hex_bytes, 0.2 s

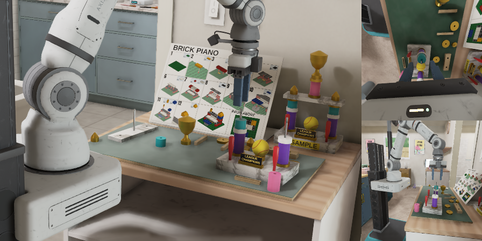R 174 380 1508, 1 100 1, 40 -1 92, 44. Base. Camera 568, 1 28 96, 100 -5 0

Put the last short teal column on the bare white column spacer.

9488287AF8008008009A3800800800
